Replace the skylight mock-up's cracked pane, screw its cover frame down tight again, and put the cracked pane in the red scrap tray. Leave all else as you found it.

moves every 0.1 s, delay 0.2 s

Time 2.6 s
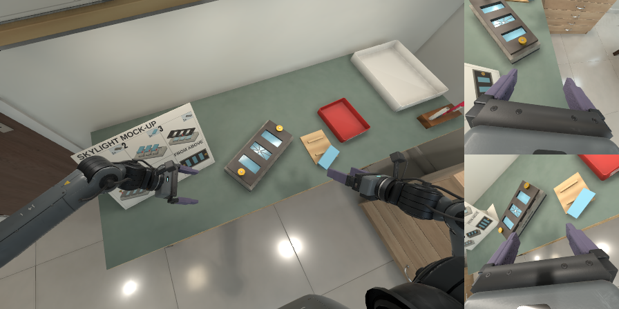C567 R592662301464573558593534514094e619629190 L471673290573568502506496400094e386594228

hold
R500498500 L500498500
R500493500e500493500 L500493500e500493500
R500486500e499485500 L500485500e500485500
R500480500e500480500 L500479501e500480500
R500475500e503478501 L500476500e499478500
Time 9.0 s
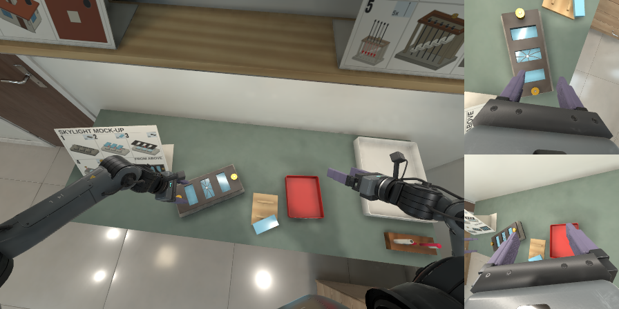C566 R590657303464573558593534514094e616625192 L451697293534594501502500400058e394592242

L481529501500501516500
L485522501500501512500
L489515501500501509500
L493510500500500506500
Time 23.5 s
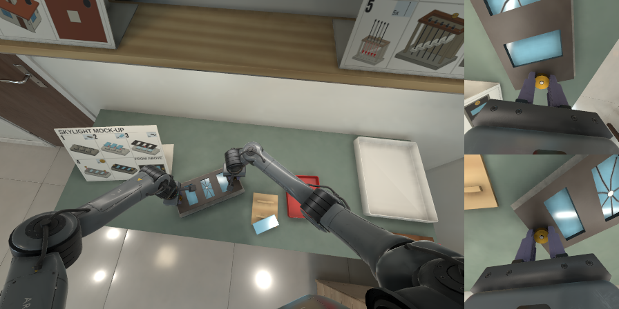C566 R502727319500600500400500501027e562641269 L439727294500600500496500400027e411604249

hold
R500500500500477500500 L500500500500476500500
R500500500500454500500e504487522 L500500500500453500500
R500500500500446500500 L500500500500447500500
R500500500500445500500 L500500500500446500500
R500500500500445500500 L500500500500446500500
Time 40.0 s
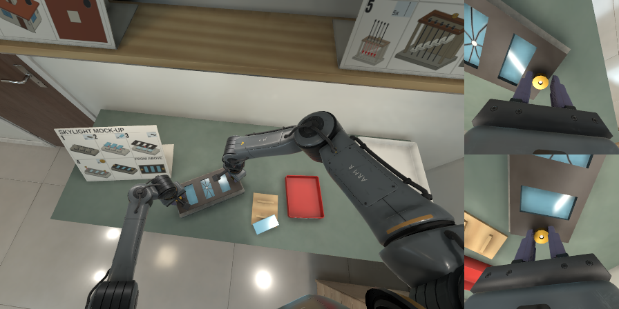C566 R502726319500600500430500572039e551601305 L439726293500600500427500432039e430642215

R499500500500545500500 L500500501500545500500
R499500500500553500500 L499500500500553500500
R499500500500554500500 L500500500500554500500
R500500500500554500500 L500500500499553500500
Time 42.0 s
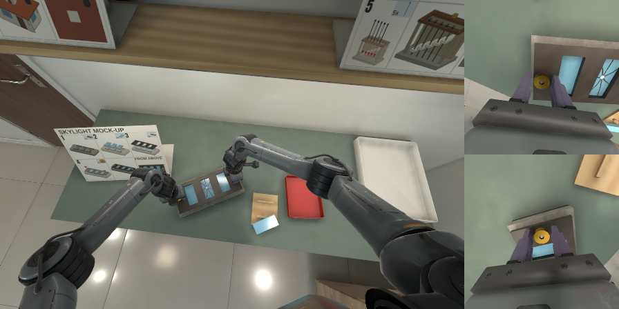C566 R502726319500600500508500400039e564629286 L439726294500600500600500506039e409616239

R500500500500553499500 L500500501500554500500
R500500500500554499500 L499500500500553500500
R499500500500554500500e500511484 L499499500500554500500
R500500500501554500500 L501499500500554500500
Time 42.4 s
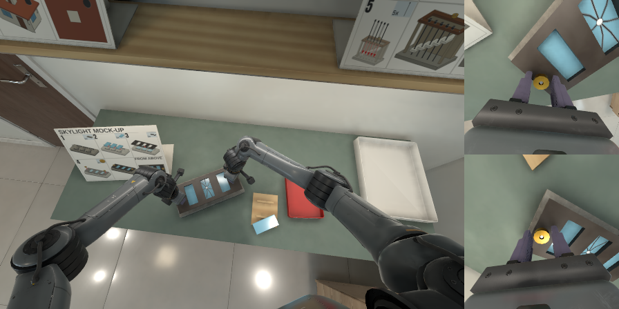C566 R502726319500600500432500427039e564635279 L439726294500600500571500430039e409610244

R500500500501550500479 L501500500500550500479
R500501499500532500500 L499500499499532500500
R500500500500512500500 L500500499499513500500
R500499502500503500500
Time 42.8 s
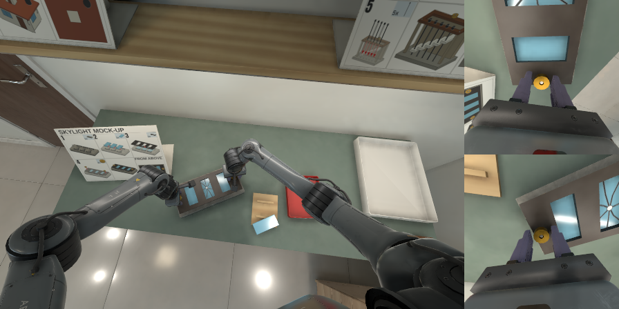C566 R502726319500600500400500496039e563640271 L439726293500600500502500400039e411604249

hold
hold
hold
hold
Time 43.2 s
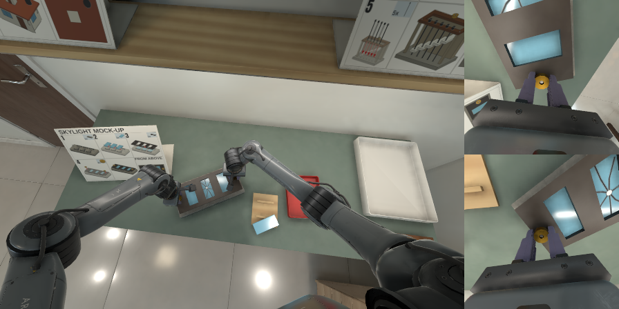C566 R502726319500600500400500501027e563640271 L439726294500600500497500400027e411604249

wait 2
R500500499500477500500 L500500499500477500500
R499500499500454500500 L501500499500454500500
R500500499500447500500 L501500500500447500500
R500500499500447501500 L500500500500446500500
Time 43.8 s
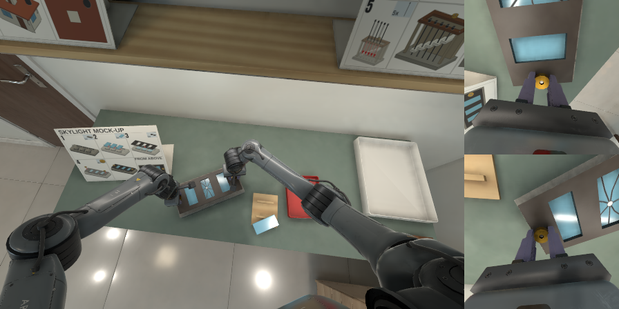C566 R502726319500600500406500467027e563637275 L439726294500600500530500405027e410606247

R500500499500447500500 L500500500500445500500
R500500499500447500500 L500500500500446500500
R500500499500447500500 L500500500500446500500
R501500500500447500500 L500500500500446500500
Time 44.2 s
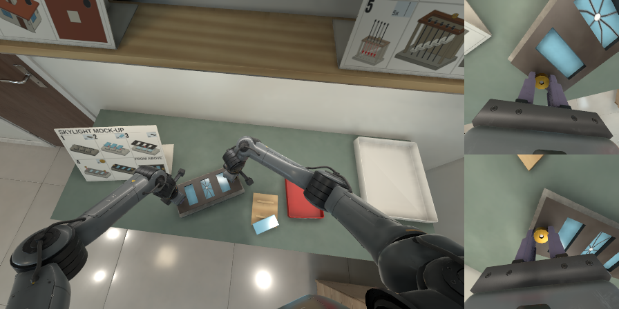C566 R502726319500600500460500408027e564632283 L439726294500600500591500459027e409613242

R501500500500447500500 L500500500500447500500
R501500500500447500500 L500500500500447500500
R501500500500447500500 L500500500500447500500
R501500500500447500500 L500499500500446500500
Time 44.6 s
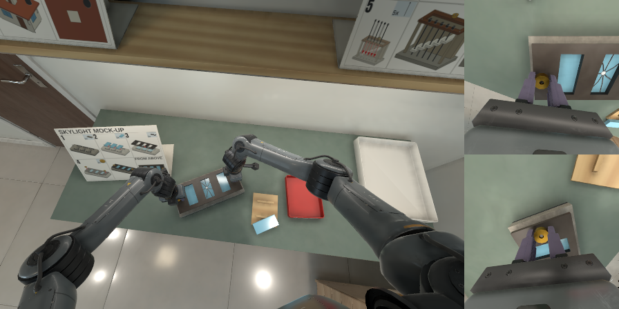C566 R502726319500600500540500409027e564627289 L439726294500600500592500539027e410619237

R501499501500447500500e496484514 L500499500500446500500
R500499501500447500500 L500499500500447500500
R500499501500447500500 L500498500500447500500
R500498501500447500500 L500498500500447500500
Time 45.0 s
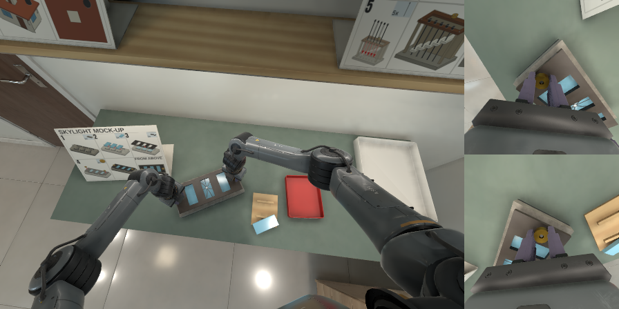C566 R502726319500600500595500468027e562620294 L439726294500600500533500594027e412624232

R500498501500447500500 L500498500500447500500
R499499501500447500500 L500498500500446500500
R499499501500447500500 L500500500500446500500
R499499501500447500500 L500500500500447500500
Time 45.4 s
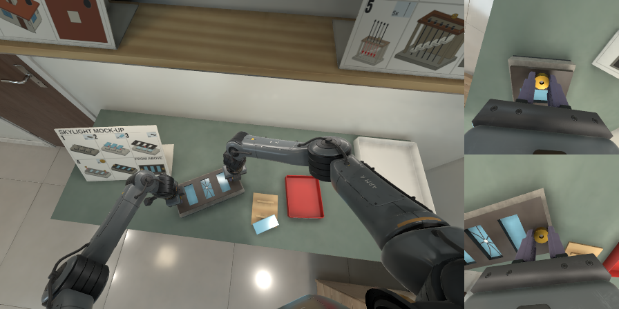C566 R502726319500600500588500547027e560615299 L439725294500600500453500588027e415630227

R499499500500447501500 L500500500500447500500e509511491
R499499500500451501500 L500500500500451500500
R499499500500470500500 L500499500500470500500
R499498500500490500500 L500499500500490500500
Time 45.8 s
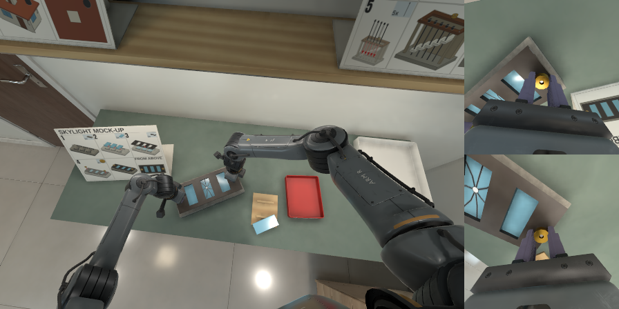C566 R502725319500600500527500596027e557609302 L439725294500600500404500527027e420635223

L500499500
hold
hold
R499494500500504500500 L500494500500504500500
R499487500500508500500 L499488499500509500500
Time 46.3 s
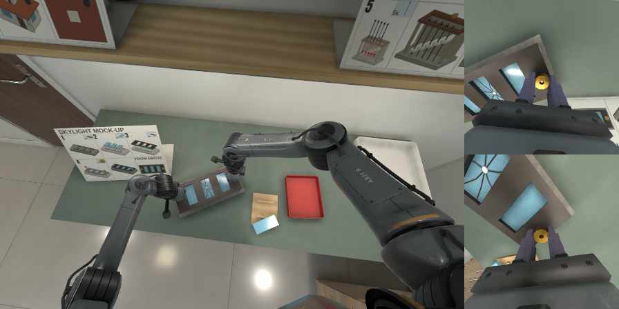C566 R502725319500600500518500598027e557608303 L439725294500600500402500518027e420635222

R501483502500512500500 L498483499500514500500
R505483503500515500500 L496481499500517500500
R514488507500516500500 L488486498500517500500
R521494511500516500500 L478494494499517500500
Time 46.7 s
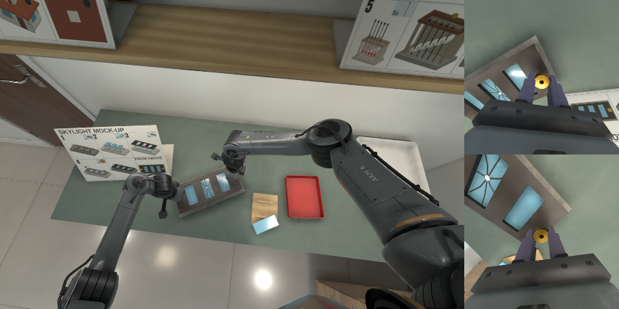C566 R502719319500600500532500595028e561606304 L439719293500600501406500534028e417634222

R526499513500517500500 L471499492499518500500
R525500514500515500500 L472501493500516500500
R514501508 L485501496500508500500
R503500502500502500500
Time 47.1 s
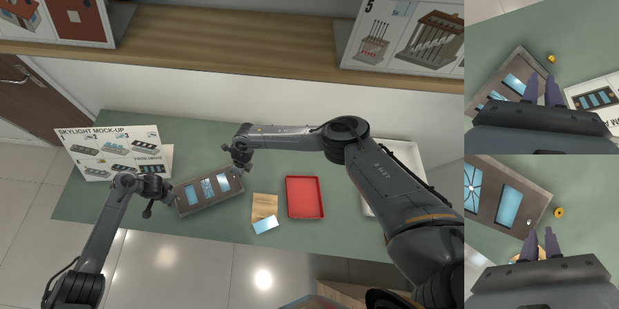C566 R512717324500600500555500583018e571605305 L428716291500600500419500558018e410631220

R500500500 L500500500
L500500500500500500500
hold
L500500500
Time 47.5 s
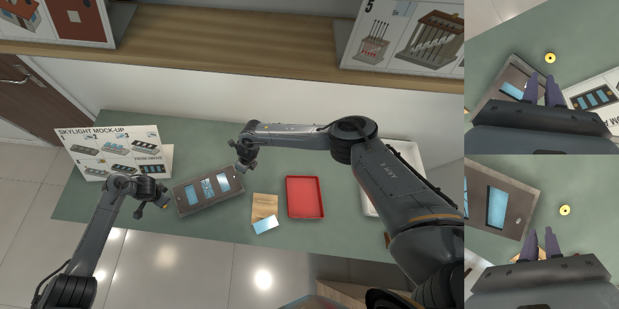C566 R514717326500600500559500581018e571605305 L426717290500600500421500561018e409630220

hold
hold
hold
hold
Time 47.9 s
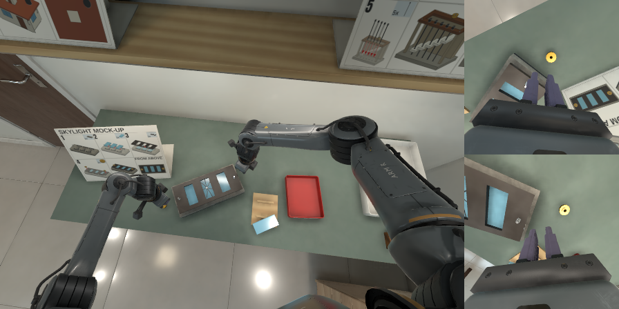C566 R514717326500600500559500581018e571605305 L426717290500600500421500561018e409630220

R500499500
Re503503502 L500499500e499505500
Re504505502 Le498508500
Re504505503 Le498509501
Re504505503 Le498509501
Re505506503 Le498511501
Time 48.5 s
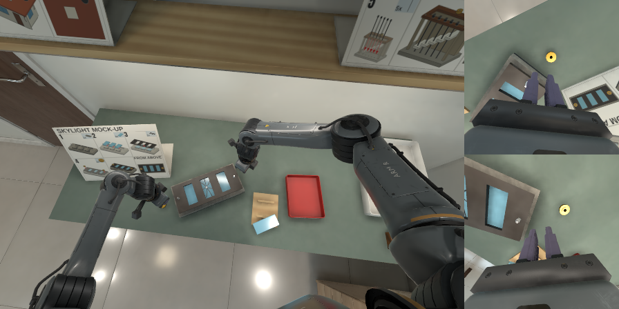C567 R516716323500600500558500581018e575606304 L429716287500600500421500561018e411632217

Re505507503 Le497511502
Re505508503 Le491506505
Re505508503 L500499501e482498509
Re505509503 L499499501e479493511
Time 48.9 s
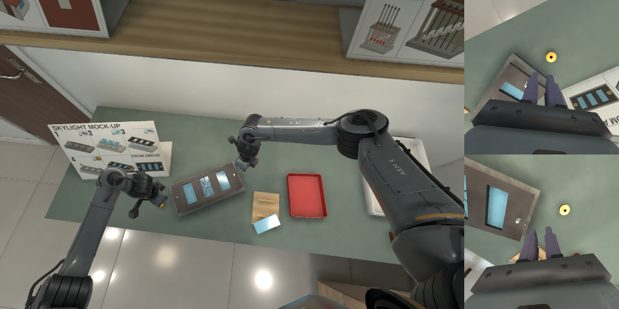C567 R518709324500600500558500582018e579603306 L430710288500600500421500561018e411630218

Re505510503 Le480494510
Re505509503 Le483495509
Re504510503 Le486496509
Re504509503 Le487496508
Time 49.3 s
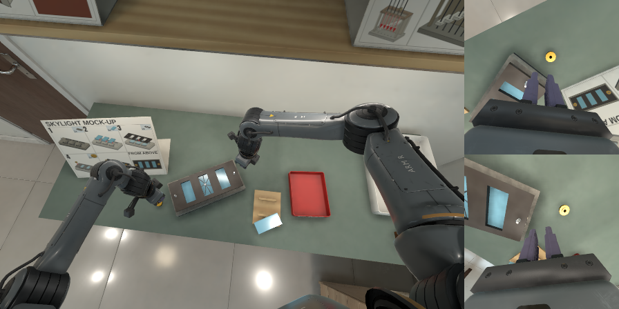C567 R515701323500600500558500581018e578599306 L427701287500600500421499561018e398620222

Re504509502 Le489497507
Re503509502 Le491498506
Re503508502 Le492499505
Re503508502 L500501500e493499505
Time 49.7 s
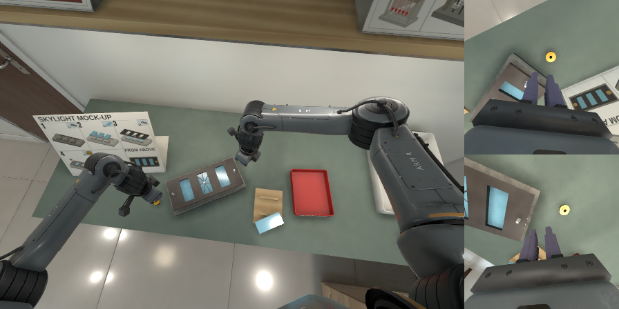C567 R518695327500600500559500581018e583596311 L430694292500600500421500562018e395612231

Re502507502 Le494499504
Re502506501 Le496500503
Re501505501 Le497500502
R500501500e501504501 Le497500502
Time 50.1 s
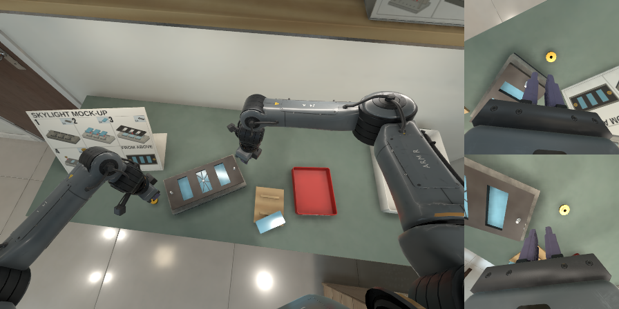C566 R513688326500600500558500582018e580593311 L426688289500600500420500560018e390605229

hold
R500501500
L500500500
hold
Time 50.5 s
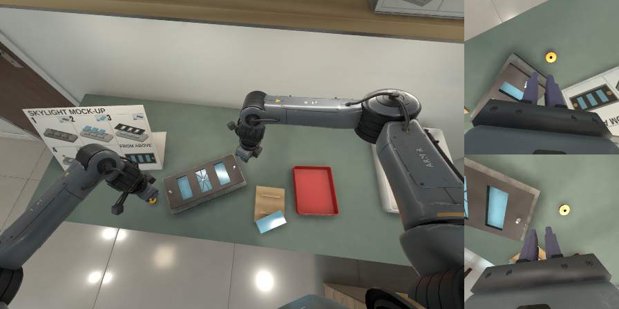C567 R515683325500600500560500580018e581589309 L427683291500600500422500562018e389600232

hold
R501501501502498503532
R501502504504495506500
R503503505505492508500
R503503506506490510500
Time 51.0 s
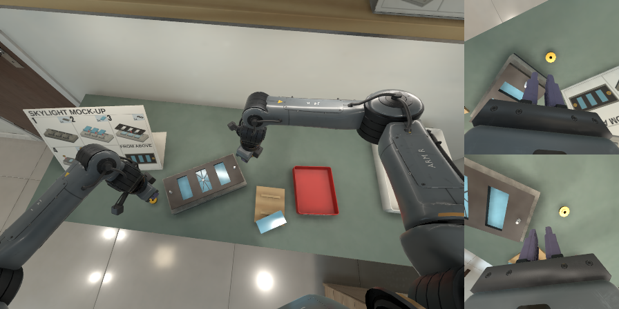C567 R515684326496600503557500582018e585589309 L427684291500600500422500562018e389601232

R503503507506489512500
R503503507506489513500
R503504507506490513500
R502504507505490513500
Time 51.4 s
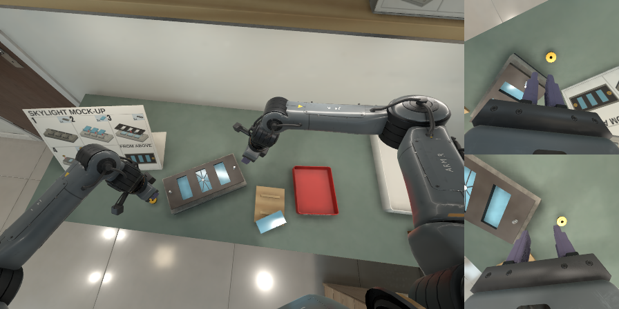C567 R517685329478597510542500591050e598590304 L427684291500600500422500562018e389601231

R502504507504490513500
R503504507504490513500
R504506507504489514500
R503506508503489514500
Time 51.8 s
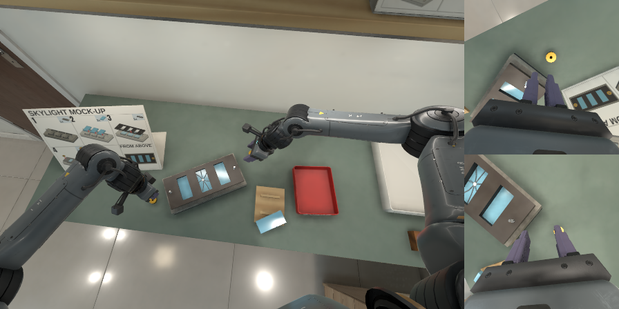C567 R518687332458590512528500596050e609591299 L427684291500600500422500562018e389601232

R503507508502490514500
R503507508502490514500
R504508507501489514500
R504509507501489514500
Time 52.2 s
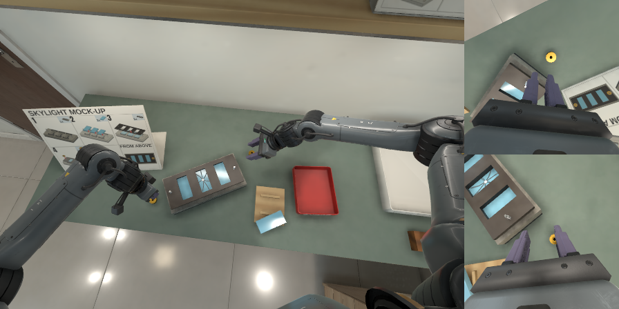C567 R519690336438578507511500599050e614594295 L427684291500600500422500562018e389601232

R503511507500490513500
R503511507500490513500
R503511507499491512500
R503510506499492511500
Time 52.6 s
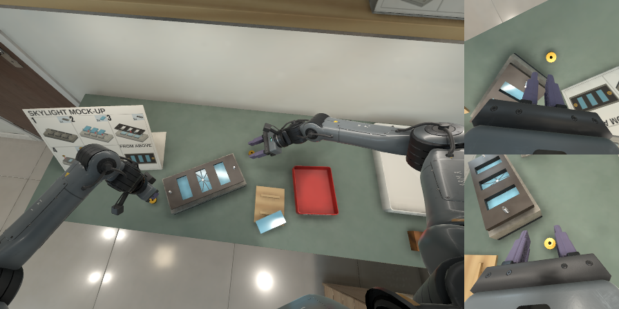C567 R521695339423564496494500600050e610599295 L427684291500600500422500562018e389601232

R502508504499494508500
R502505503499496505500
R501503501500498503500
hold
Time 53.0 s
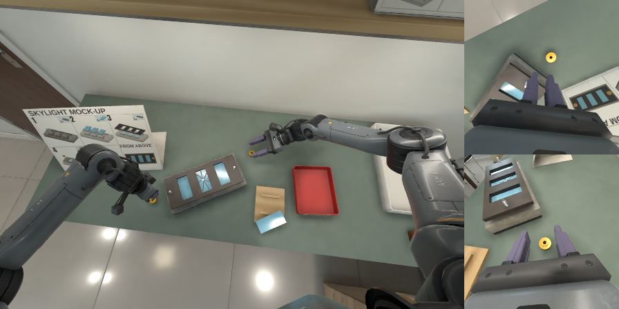C567 R522698341417554487485500599050e603604296 L427684291500600500422500562018e389601232

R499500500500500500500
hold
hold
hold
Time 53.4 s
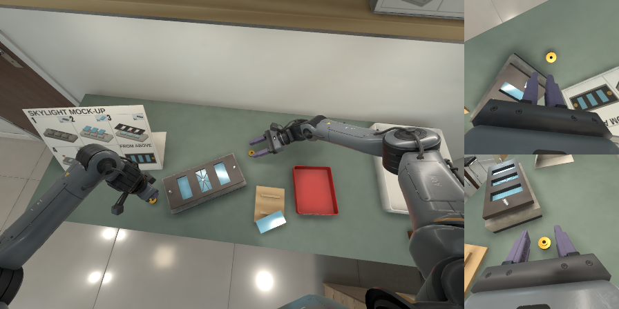C567 R522698341416553487484500599050e603605296 L427684291500600500422500562018e389601232

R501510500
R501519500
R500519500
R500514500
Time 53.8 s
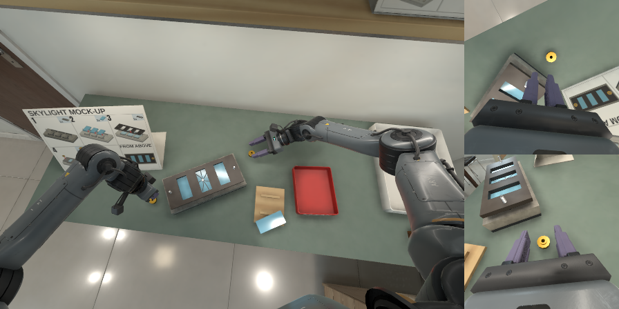C567 R522703341416553487484500599050e600608296 L427684291500600500422500562018e389601232

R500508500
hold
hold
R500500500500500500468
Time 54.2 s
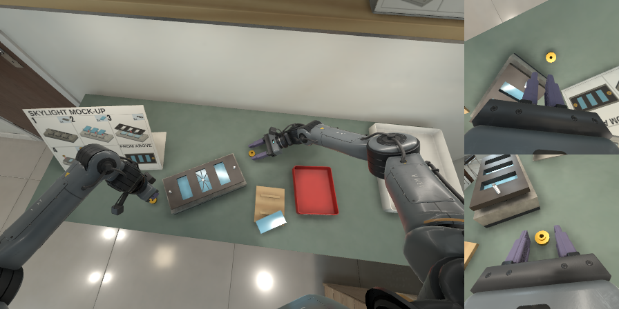C567 R522707341416553487484500599050e597610295 L427684291500600500422500562018e389601232

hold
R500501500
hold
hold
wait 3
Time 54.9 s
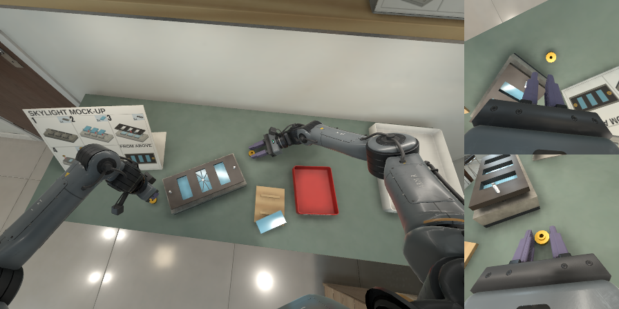C567 R522707341416553487484500599027e596610295 L427684291500600500422500562018e389601232

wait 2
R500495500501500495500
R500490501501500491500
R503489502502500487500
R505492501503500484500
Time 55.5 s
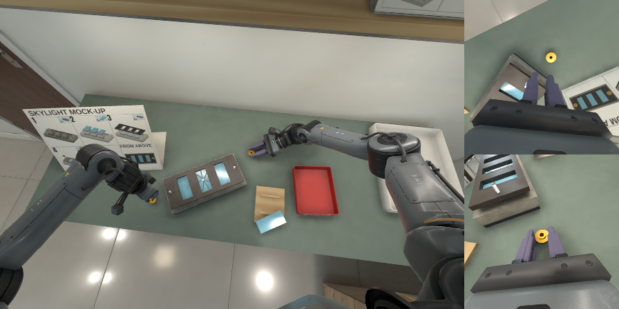C567 R522705341419557487484500599027e599606297 L427684291500600500422500562018e389601232

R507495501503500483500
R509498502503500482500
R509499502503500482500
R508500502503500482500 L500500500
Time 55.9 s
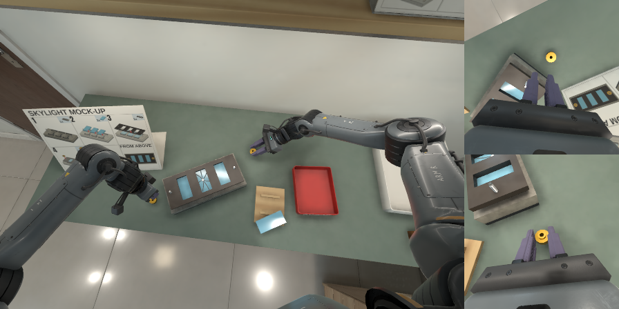C567 R525703342435575490485500599027e602597300 L427684291500600500422500562018e389601232

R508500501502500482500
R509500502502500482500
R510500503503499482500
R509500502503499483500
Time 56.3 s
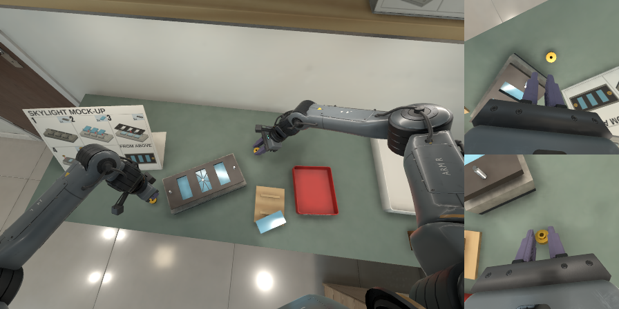C567 R529702342458591493485500599027e597591304 L427684291500600500422500562018e389601232

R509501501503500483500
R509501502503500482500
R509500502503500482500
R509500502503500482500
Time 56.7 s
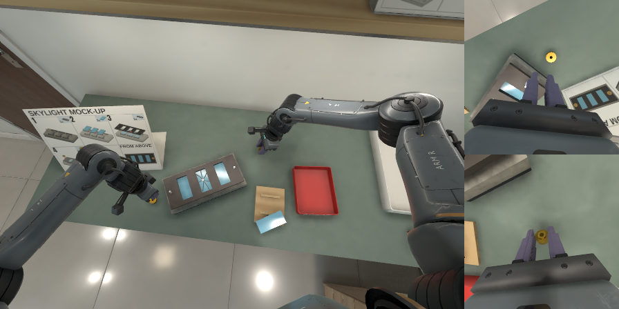C567 R533703343484599497484500599027e588588308 L427684291500600500422500562018e389601232

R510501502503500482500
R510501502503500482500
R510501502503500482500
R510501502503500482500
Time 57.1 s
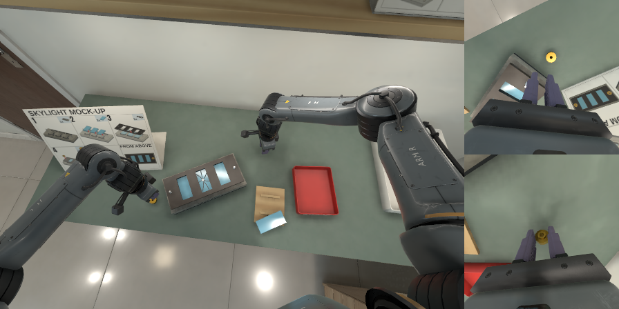C567 R538703344512599502484500599027e575588311 L427684291500600500422500562018e389601232

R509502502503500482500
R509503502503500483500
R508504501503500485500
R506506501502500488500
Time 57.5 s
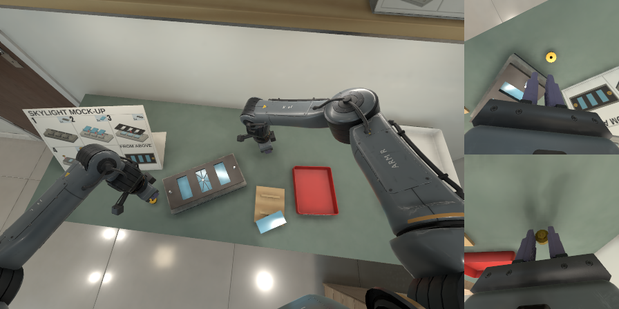C567 R542704345538592506484500599027e559592309 L427684291500600500422500562018e389601232

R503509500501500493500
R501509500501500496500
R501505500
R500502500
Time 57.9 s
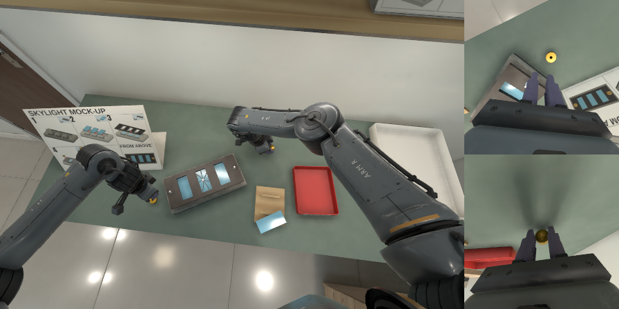C567 R544707345551585508484500599027e548598305 L427684291500600500422500562018e389601232

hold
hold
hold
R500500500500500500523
